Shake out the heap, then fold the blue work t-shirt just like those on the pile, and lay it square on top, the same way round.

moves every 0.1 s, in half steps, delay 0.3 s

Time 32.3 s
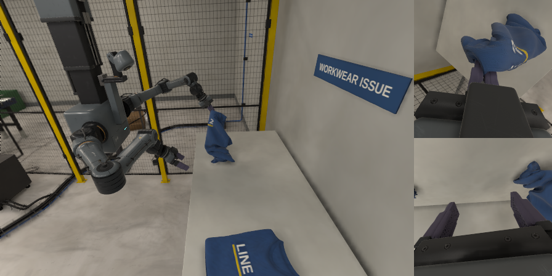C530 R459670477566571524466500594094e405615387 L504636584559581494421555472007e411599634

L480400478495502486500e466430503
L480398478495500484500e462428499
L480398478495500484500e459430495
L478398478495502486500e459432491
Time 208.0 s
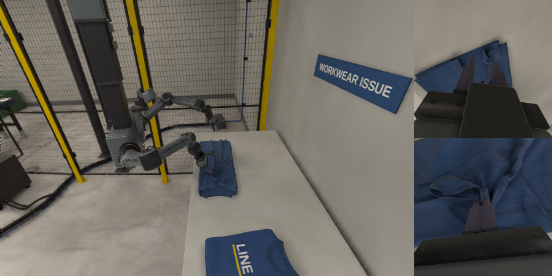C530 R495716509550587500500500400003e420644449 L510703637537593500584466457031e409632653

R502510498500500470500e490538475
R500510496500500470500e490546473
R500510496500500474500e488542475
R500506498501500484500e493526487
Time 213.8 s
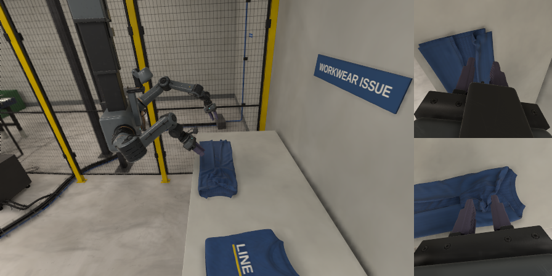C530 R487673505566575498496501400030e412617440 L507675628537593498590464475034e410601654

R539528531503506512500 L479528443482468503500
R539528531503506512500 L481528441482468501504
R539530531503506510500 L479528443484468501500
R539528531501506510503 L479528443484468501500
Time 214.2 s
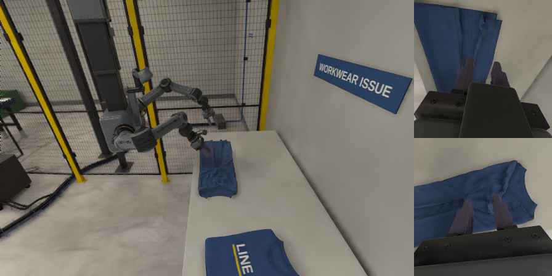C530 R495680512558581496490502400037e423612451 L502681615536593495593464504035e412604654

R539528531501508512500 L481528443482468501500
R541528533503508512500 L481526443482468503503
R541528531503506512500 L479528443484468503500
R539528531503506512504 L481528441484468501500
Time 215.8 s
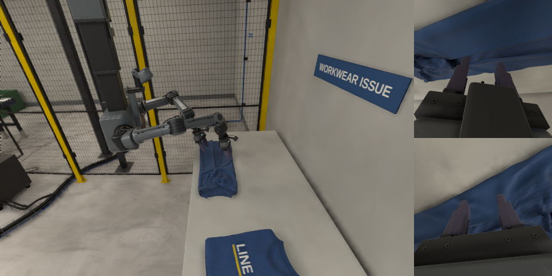C530 R530706541523597493470500405050e449628512 L486706564541590486541495591049e425627637

hold
hold
R502500500
L500500502
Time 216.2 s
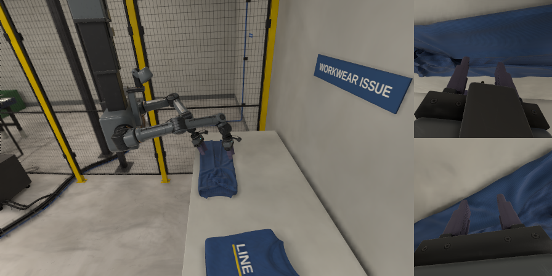C530 R533708543521597493467500405050e448632523 L484708560542590486532500595049e425629635

hold
L502500502
hold
L500500502
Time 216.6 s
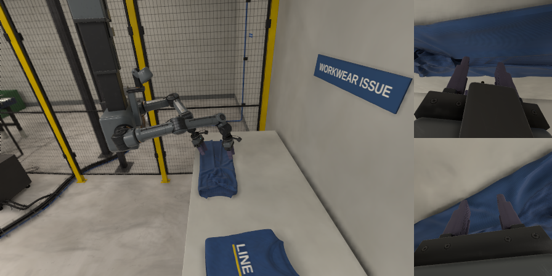C530 R533708544522597493467500405050e448632523 L484708560542590486533500595049e425629635

hold
hold
B500502500
B502512500
B506527500
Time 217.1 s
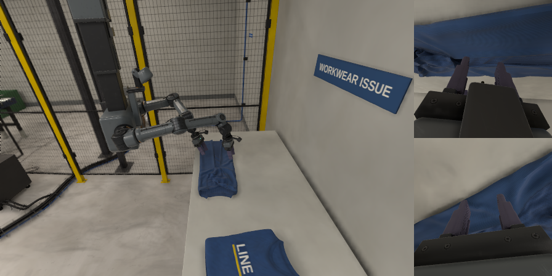C530 R533708543522597493467500405050e448632523 L485708560542590486533500595049e425629635

B509540500
B509545500
B508542500
B506531500
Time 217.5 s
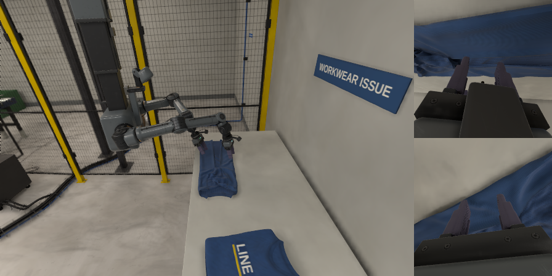C530 R533708550521597493467500406050e448632533 L485708567542590486533500595049e425629646

B503514500
B501502507
B500498521
B499498538
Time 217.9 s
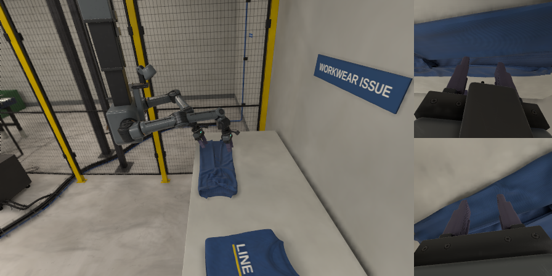C530 R533708569521597493467501405050e448632548 L485708586542590486533499595049e425629660

B500499553
B500500561
B500501563
B500501560
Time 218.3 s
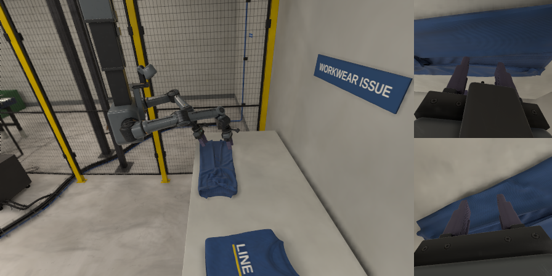C530 R535708583522597495475500403050e452632558 L485708596543590489525500597049e417629667

B500500553
B500500540
B500500523
hold
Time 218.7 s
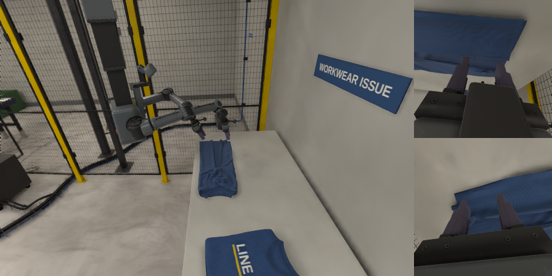C530 R532708620523597499494500400050e456632579 L480708623544590498506500600049e401629680

hold
hold
hold
hold
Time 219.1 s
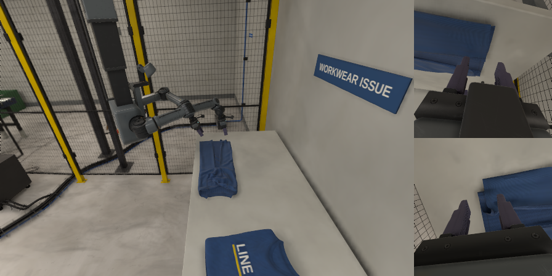C530 R530708631523597500500500400050e456632584 L478708631544590500500500600049e398629682

R500530498496500500503 L500528498496500500503
R500560494494500500504 L502558494494500500505
R498572494494500500500 L500568494494500500500
R500566494494502498500 L502562494494502500500
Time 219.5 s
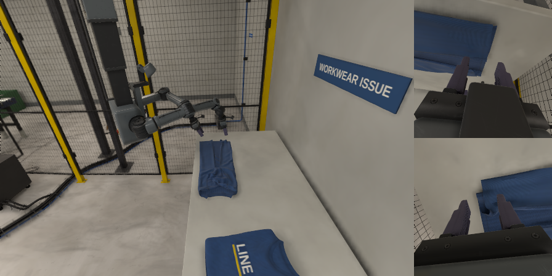C530 R530708631523597500500500400050e456634585 L478709631544590500500500600049e398631682

R502548496 L502546498
R502528500498500500500 L500528500498500500500
R502522500 L502520498
R500520500 L500520500
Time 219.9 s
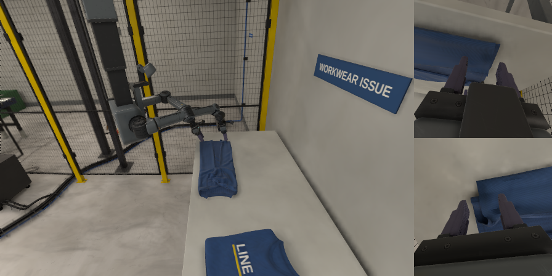C530 R529724629523597495499495400054e454644589 L479723630544590496500504600054e399639683

R500512500
R500504500
L500502502
hold
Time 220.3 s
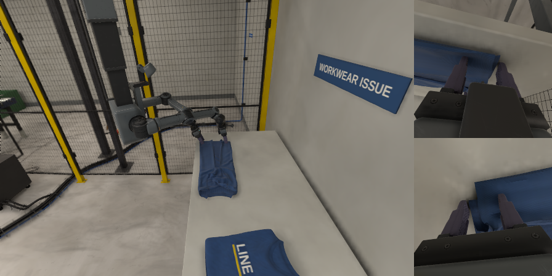C530 R530728629522597495499495400054e453648590 L479727629544590495500505600054e399642683

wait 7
R500504500 L498504500
L498506500
hold
hold
R500504500502500500490 L500504500500500500484
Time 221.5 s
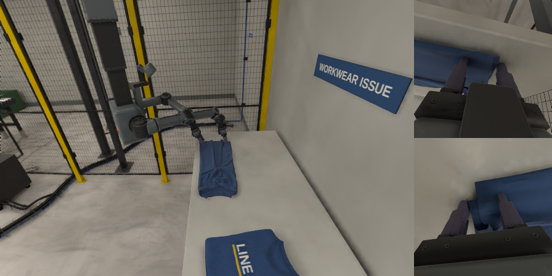C530 R530728629522597494499494400054e453648590 L479727630544590495501506600054e399642683

R500504500502500500490
R498504500500500500490
hold
R498506502502500500494
hold
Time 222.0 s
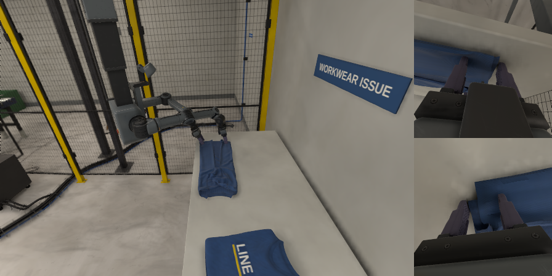C530 R530728629522597495499495400051e453648590 L479727630544590494501506600054e399642683

hold
L496506502
hold
hold
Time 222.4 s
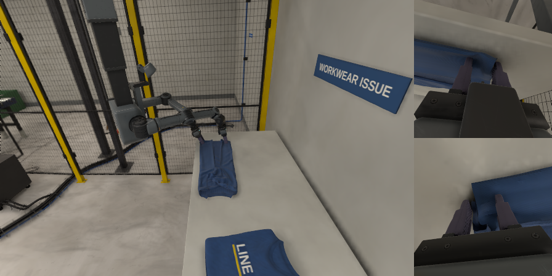C530 R530728629523597495499495400044e453647590 L479727629544590494501506600038e399642683

R498506502500500500490 L496506502502500502490
R498506502500500500490 L496506502502500502490
R498506504502498500490 L496506502502500500490
hold
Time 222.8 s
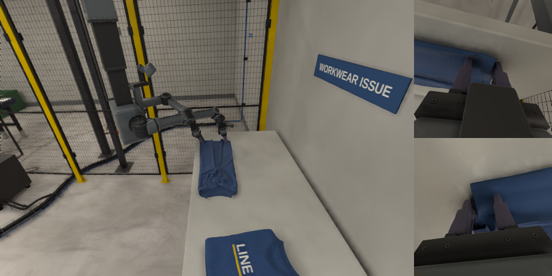C530 R530728629523597494499495400032e453648590 L479727629544590494501506600038e399642683

L498506502502500502490
L496506504502500502490
L496506504
hold
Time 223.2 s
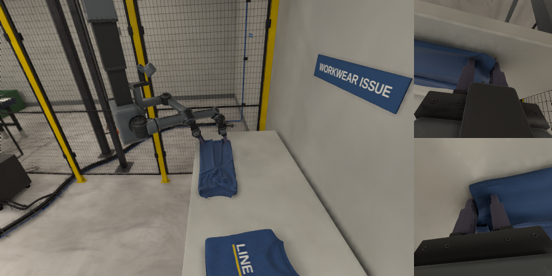C530 R530728629523597495500495400028e453647589 L479727629544590494501506600029e399642683

R496506502500500500490 L496506504502500500490
R496506502500500500490 L496506502502500500490
R496508504500500502494 L496508502502500502494
R496508502502500502494 L496508502500500502494
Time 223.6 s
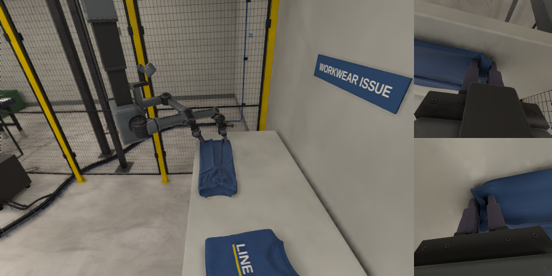C530 R530728629523597495499495400014e453647590 L479727629544590494501506600014e399642683

R496508502 L496506502500500500494
R498508500500500500500
hold
hold
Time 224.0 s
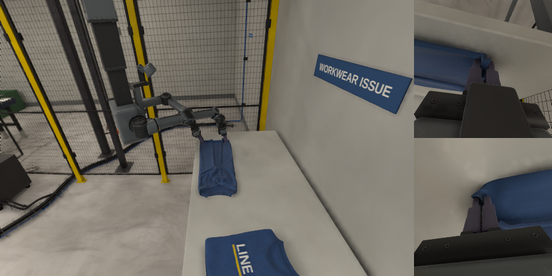C530 R530728629522597495499495400007e453648590 L479727629544590494501506600012e399642683

hold
hold
R498490494 L498492494
R497474490 L497476490
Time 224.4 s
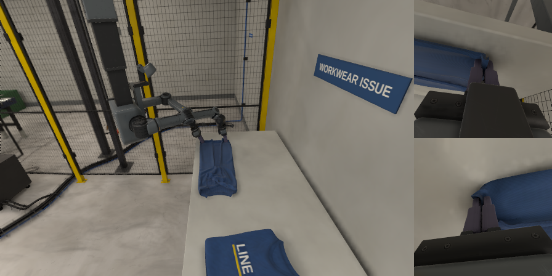C530 R530728629523597494499495400007e452648590 L479727630544589495501506600008e399642683

R501464488 L499466484
R503458484 L501460482
R502450470502500500500 L500452472
R500442456 L501444458498500500500
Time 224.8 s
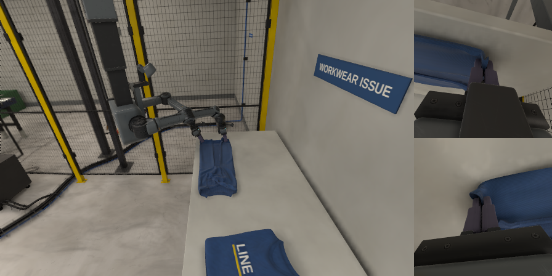C530 R530723627522597495499495400007e455643587 L478723628544590495501505600008e399639682

R500440448504500500500 L500442448496500502500
R498442450 L500442450496500500500
R498440452504500502500 L498442452496500500500
R496440452504500502500e505450433 L498440452
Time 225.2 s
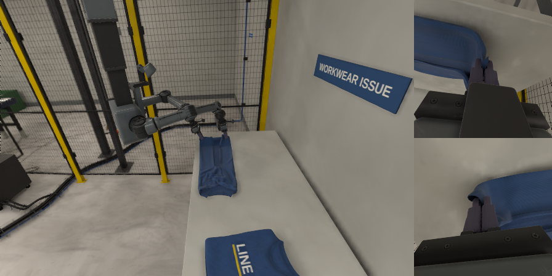C530 R530711619523597496499497400007e462630570 L479711619544590493501507600008e400633677

R498442450 L500440450498500500500
R500444450502500500500 L500442450496500500500
R500446454504500500500 L500446456496500500500
R498450456 L498450456494500500500
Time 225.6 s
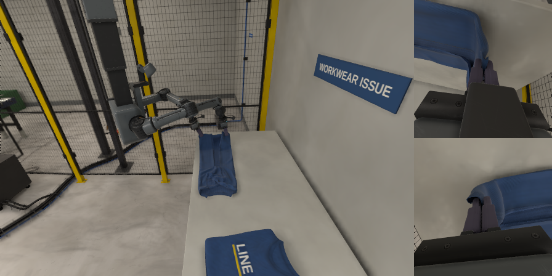C530 R530697608523597499499499400007e464619556 L479697608544590491501509600008e402627670

R499452458502500502500 L498452456494500500500
R499450458e487468461 L501452458494500500500
R500450456502500500500e485462461 L500450456494500498500e495464466
R500452456504500500500e485468463 L499452458496500498500e491454467
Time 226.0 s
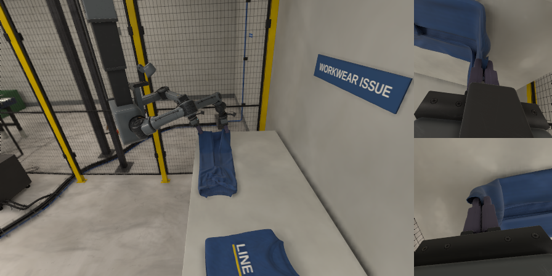C530 R530686598523597501499501400007e463613544 L478686598543589488501513599008e402621663

R498454456 L499452458496500500500e491462463
R499452458502500500500 L499452458494500500500e495474462
R501450458e482472471 L500452456494500500500e491472463
R499456460502500502500e480470476 L501456460494500500500e487466463
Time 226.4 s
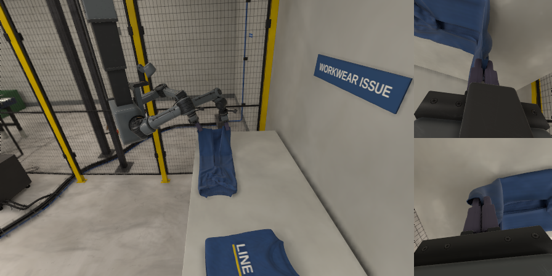C530 R530675588523597503500504400007e460606536 L478675588544589484501517599008e401613655

R498472476 L500472476e488476477
hold
R500500502
L500500502
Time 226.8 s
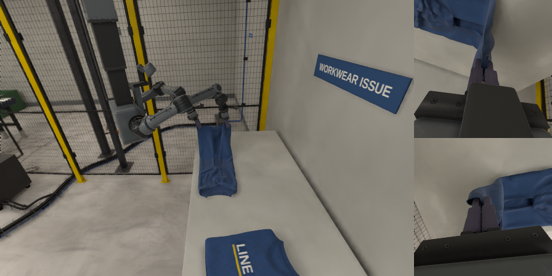C530 R530666580522597505500505400007e457601530 L479666580543588481500521598008e399607648

hold
hold
R500500500 L500500498
hold
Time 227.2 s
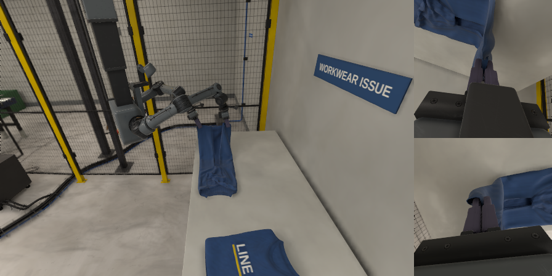C530 R530666580522597505500505400007e457601531 L479666580544588481500521598008e398607648

R500500498 L500500498
hold
hold
hold
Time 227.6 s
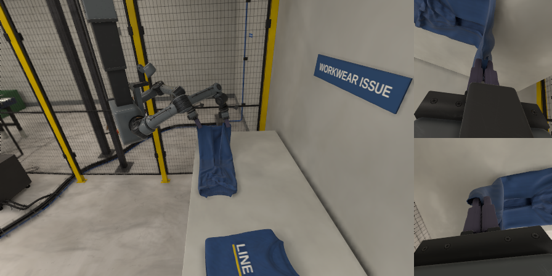C530 R530666580522597505500505400007e457601531 L478666580544588481500521598008e398607647

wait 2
B499498500
B495491500
B488479500
B480466500
B475457500
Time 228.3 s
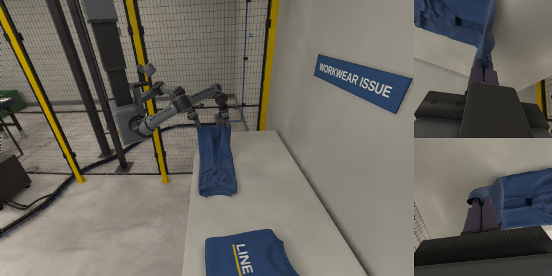C530 R530666579522597505500505400007e457601529 L479666579544588481500520598008e398607646

B473453500
B473453500
B475458500
B479466500
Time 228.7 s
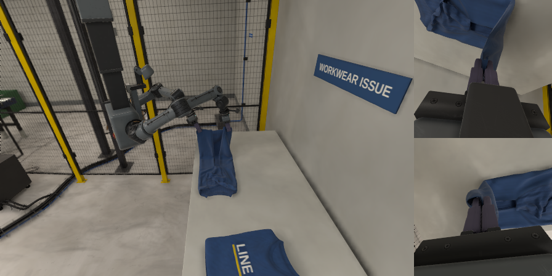C530 R530666557522597505499505400007e457601508 L478666557543588481501521598008e399607625

B486477500
B495491500
hold
hold
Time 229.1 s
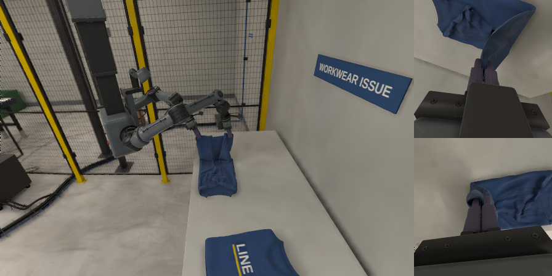C530 R529666538522597505499505400007e456601490 L478666538543588481500521598008e398607607

hold
hold
hold
hold
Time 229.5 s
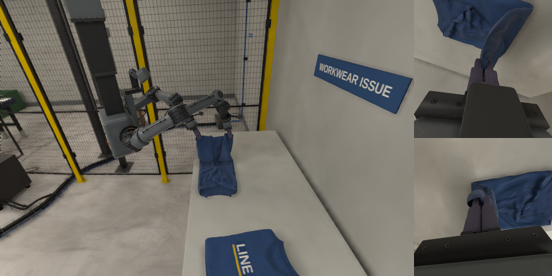C530 R529666540522597505500505400007e457601490 L478666540544588481500521598008e398607607

hold
hold
hold
hold
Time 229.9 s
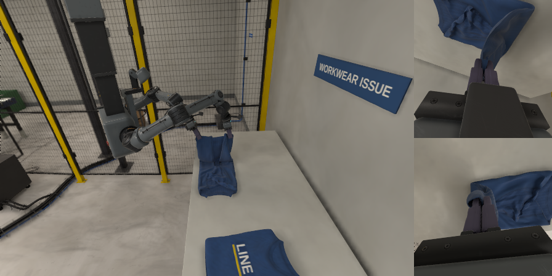C530 R529666540522597505500505400007e457601490 L478666540544588481500521598008e398607607

R500500502 L500500502
R500500506 L500500506 B499498500
R501500508 L501500508 B498497500
R501500508 L501500508 B497495500
R501500512 L501500512 B497494500
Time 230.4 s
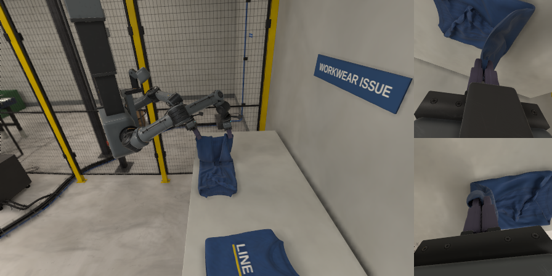C530 R529666540522597505499505400007e457601490 L478666540544588481500521598008e398607607

R501500516 L501500516 B496493500
R501500518 L502498520 B495492500
R500500520 L500500520 B495491500
R500500522 L500500522 B494490500
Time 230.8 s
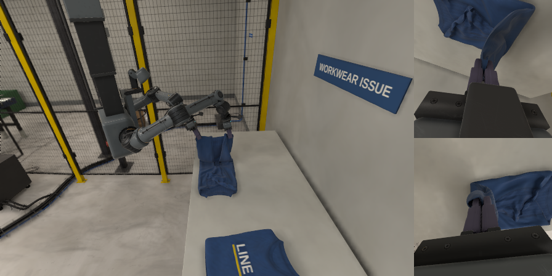C530 R530666539522597505499505400007e457601490 L479666540544588481500521598008e398607607

R502500524 L502500524 B493490500
R502500526 L502500526 B493489500
R500500528 L500500528 B493488499
R502500528 L502498528 B493487499
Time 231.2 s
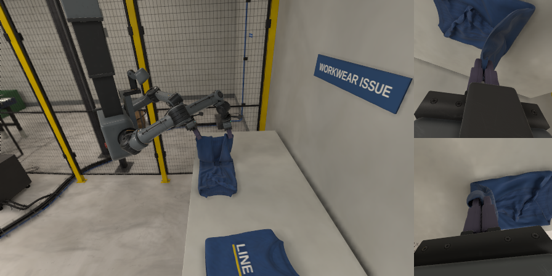C530 R530666539522597505499505400007e457601489 L479666540544588481501521598008e398607607

R502498528 L502500528 B492487500
R500500530 L500500530 B492486500
R501500532 L501500532 B492486500
R503500532 L503500532 B492486500
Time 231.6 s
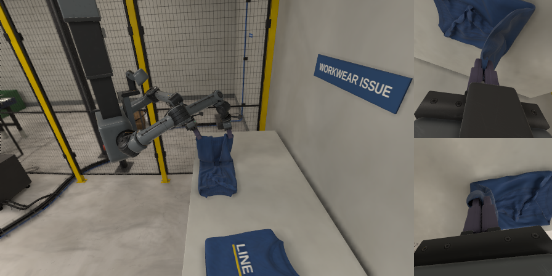C530 R530666539522597505499505400007e457602489 L479666539544588481501521598008e397607605

R503498532 L503500532 B492486500
R501500532 L501500532 B492486500
R500502530 L500500530 B492486500
R502500528 L502500530 B492487500
